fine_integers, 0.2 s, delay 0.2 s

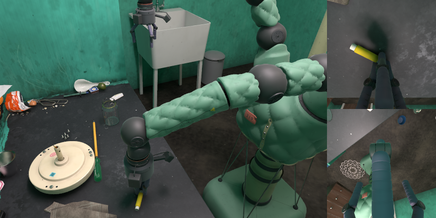R 506 -433 1068, 0 0 -100, 0 -100 0, 102. L 736 99 814, 0 0 -100, 47 -88 0, 13. Camera 847 520 1452, -33 -73 -60, -91 41 0
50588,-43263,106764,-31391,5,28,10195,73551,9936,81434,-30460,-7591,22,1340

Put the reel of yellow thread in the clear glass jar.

50578,-43264,106768,-31400,10,15,10200,73480,8786,83920,-31166,-8436,471,0
